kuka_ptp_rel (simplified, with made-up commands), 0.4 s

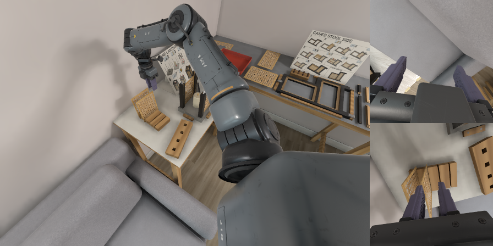R joints -49 121 4 60 -59 42 30, 396 -714 231, -6 4 -100, -82 56 8, 28. L joints 44 -11 -6 64 -11 -109 23, 634 97 176, 0 0 -100, 0 -100 0, 94. Torso joints 531. Base. Head -86 55. Camera 165 -72 794, 4 -58 -82, -100 -7 0

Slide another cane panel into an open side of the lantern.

R: PTP_REL {A1 -8.02, A2 4.32, A3 4.08, A4 -3.72, A5 2.79, A6 3.62, A7 4.64}
